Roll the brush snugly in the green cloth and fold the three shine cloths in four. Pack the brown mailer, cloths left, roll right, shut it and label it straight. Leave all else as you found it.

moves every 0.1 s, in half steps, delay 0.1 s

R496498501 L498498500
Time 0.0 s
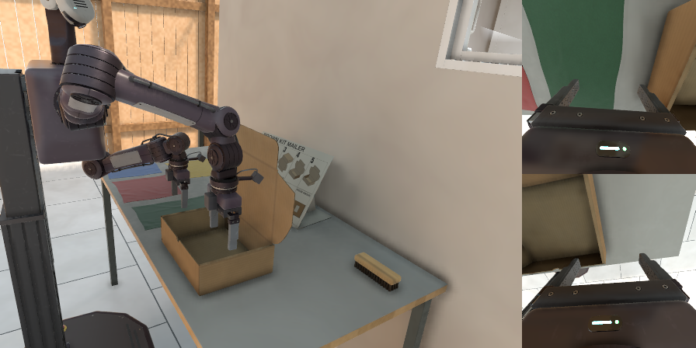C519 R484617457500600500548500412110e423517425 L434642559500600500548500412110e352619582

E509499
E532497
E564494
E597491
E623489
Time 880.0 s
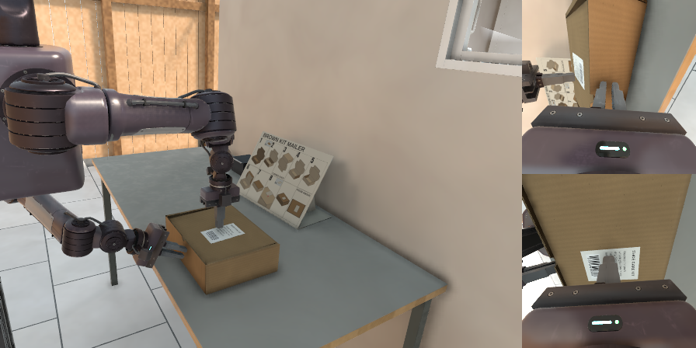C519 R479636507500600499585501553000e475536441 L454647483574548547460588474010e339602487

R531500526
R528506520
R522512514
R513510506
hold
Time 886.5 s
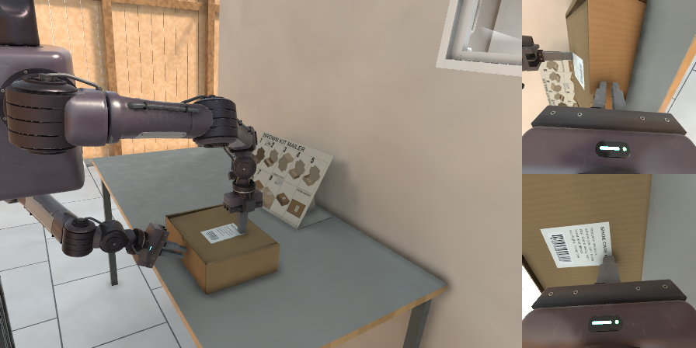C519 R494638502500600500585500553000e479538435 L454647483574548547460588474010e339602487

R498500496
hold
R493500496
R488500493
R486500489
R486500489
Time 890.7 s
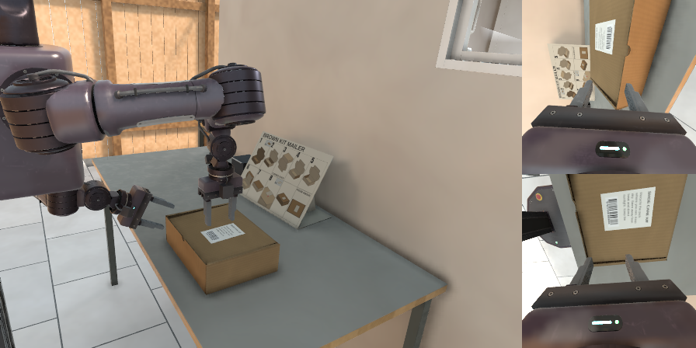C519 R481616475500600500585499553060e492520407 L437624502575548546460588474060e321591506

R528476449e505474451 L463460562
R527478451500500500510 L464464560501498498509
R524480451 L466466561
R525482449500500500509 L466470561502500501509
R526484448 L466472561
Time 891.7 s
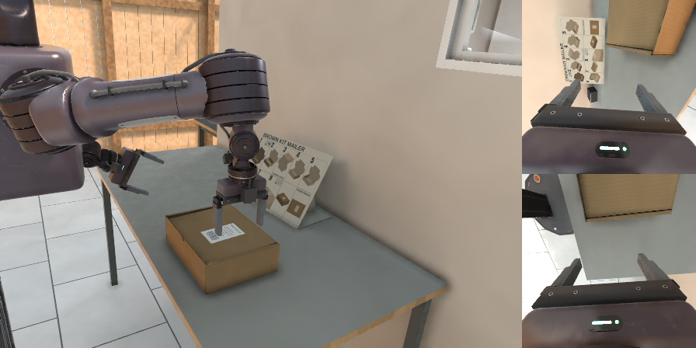C519 R496607448500600500584500553104e492514379 L419609536575548546460588474104e317541547

R518496460 L476488546
R517498466 L478492538
R509498478 L486496522
L493498507
hold
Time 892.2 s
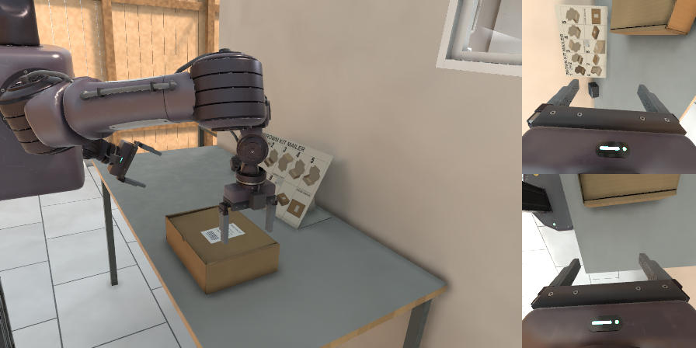C519 R500607441500600500585500553109e491514372 L415607544574548547459588474110e325524552

hold
hold
L499498497
hold
L499500494
hold
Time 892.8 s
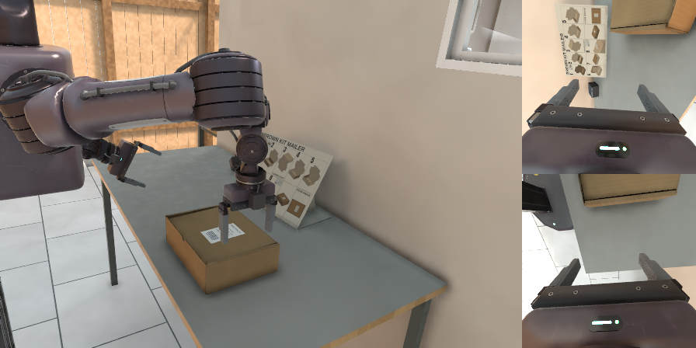C519 R499607442500600500585500553109e491514372 L415607544574548547459588474110e325525552

hold
hold
hold
hold
hold
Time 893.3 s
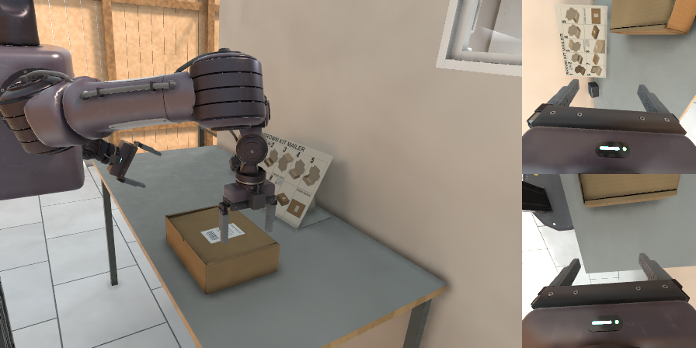C519 R499607442500600500585500553109e491514372 L415607544574548547459588474110e325525552

hold
hold
hold
hold
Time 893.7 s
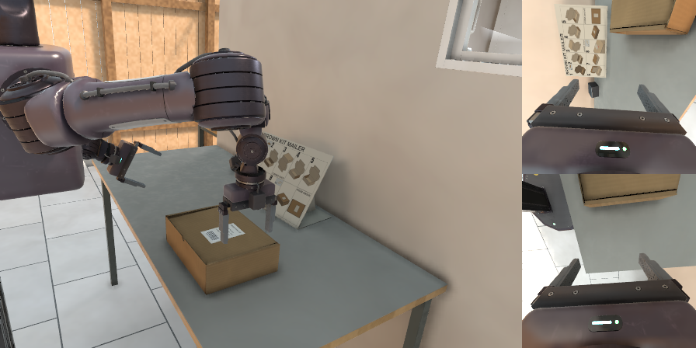C519 R499607442500600500585500553109e491514372 L415607544574548547459588474110e325525552

hold
hold
hold
hold
hold
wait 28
done
